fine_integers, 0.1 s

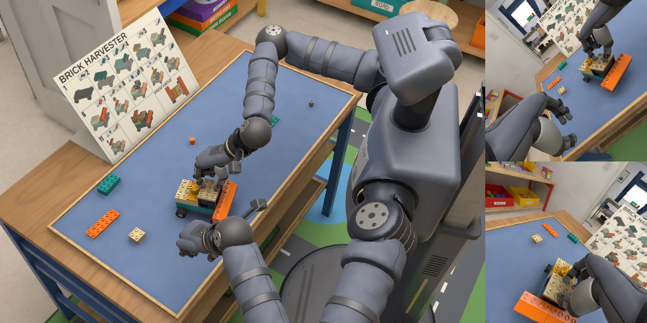R 469 47 859, 1 12 -99, 100 -3 1, 9, tips 15 32 123, 15 67 125, 7 44 63, -10 43 56, -22 42 51. L 421 247 882, 0 0 -100, -90 43 0, 23, tips 15 -28 125, 23 -66 125, 6 -66 125, -10 -41 66, -21 -40 59. Base. Camera 191 772 1859, 17 -63 -76, -97 -25 0
46871,4692,85897,-21953,-21350,-1415,859,1451,3216,12340,1502,6703,12492,671,4447,6316,-1007,4264,5630,-2216,4182,5133,42071,24686,88151,16782,-26540,-29,2296,1509,-2771,12450,2340,-6580,12494,623,-6553,12517,-1005,-4057,6597,-2114,-3953,5944,0,0,0

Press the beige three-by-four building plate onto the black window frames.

46747,4661,85097,-21912,-21301,-1063,0,1589,4098,12135,1602,5545,12228,668,4449,6308,-1021,4290,5650,-2180,4188,5139,42353,24731,88077,16765,-26514,-47,2305,1526,-2772,12453,2342,-6575,12496,626,-6519,12514,-1015,-4033,6547,-2147,-3951,5876,2,2,-1
